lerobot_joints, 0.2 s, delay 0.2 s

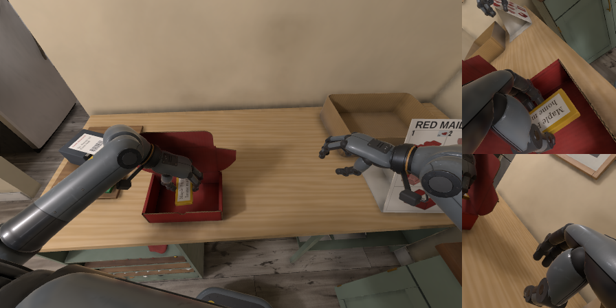R joints -2 62 -3 133 80 -48 -16, 500 -188 989, 23 30 -93, 58 72 38, 41, tips 17 18 123, 26 76 124, 6 76 124, -13 40 67. L joints -10 54 -3 136 75 -75 -35, 397 219 889, 1 1 -100, -33 95 0, 45, tips 17 -16 123, 26 -77 124, 6 -78 124, -14 -43 56. Torso joints 659. Base. Head 12 50. Camera 126 16 1409, 63 13 -77, 21 -98 0
{"right_j1.pos": -1.5, "right_j2.pos": 61.7, "right_j3.pos": -2.8, "right_j4.pos": 132.9, "right_j5.pos": 80.2, "right_j6.pos": -48.3, "right_j7.pos": -15.6, "right_grip.pos": 43, "right_thumb_x.pos": 16.6, "right_thumb_y.pos": 18.0, "right_thumb_z.pos": 123.1, "right_index_x.pos": 26.2, "right_index_y.pos": 76.1, "right_index_z.pos": 124.3, "right_middle_x.pos": 5.6, "right_middle_y.pos": 75.8, "right_middle_z.pos": 124.4, "right_ring_x.pos": -13.1, "right_ring_y.pos": 40.0, "right_ring_z.pos": 66.5, "left_j1.pos": -10.2, "left_j2.pos": 53.7, "left_j3.pos": -3.3, "left_j4.pos": 136.4, "left_j5.pos": 75.0, "left_j6.pos": -74.7, "left_j7.pos": -35.0, "left_grip.pos": 46, "left_thumb_x.pos": 17.4, "left_thumb_y.pos": -16.5, "left_thumb_z.pos": 123.4, "left_index_x.pos": 26.3, "left_index_y.pos": -77.5, "left_index_z.pos": 124.4, "left_middle_x.pos": 5.6, "left_middle_y.pos": -77.6, "left_middle_z.pos": 124.3, "left_ring_x.pos": -13.6, "left_ring_y.pos": -42.7, "left_ring_z.pos": 56.2, "t1.pos": 658.8, "forward.pos": 0.0, "left.pos": 0.0, "turn_left.pos": 0.0, "pan.pos": 11.9, "tilt.pos": 50.0}

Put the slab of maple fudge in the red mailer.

{"right_j1.pos": -1.6, "right_j2.pos": 61.7, "right_j3.pos": -2.8, "right_j4.pos": 132.9, "right_j5.pos": 80.3, "right_j6.pos": -48.2, "right_j7.pos": -15.6, "right_grip.pos": 43, "right_thumb_x.pos": 16.7, "right_thumb_y.pos": 17.8, "right_thumb_z.pos": 123.1, "right_index_x.pos": 26.7, "right_index_y.pos": 76.2, "right_index_z.pos": 124.3, "right_middle_x.pos": 5.6, "right_middle_y.pos": 76.3, "right_middle_z.pos": 124.4, "right_ring_x.pos": -13.2, "right_ring_y.pos": 40.2, "right_ring_z.pos": 67.2, "left_j1.pos": -11.4, "left_j2.pos": 51.4, "left_j3.pos": -10.1, "left_j4.pos": 130.7, "left_j5.pos": 69.7, "left_j6.pos": -69.2, "left_j7.pos": -40.1, "left_grip.pos": 31, "left_thumb_x.pos": 19.5, "left_thumb_y.pos": -36.2, "left_thumb_z.pos": 119.5, "left_index_x.pos": 25.3, "left_index_y.pos": -67.5, "left_index_z.pos": 122.8, "left_middle_x.pos": 5.6, "left_middle_y.pos": -68.9, "left_middle_z.pos": 122.3, "left_ring_x.pos": -13.4, "left_ring_y.pos": -42.4, "left_ring_z.pos": 56.6, "t1.pos": 658.9, "forward.pos": 0.0, "left.pos": 0.0, "turn_left.pos": 0.0, "pan.pos": 11.8, "tilt.pos": 50.0}
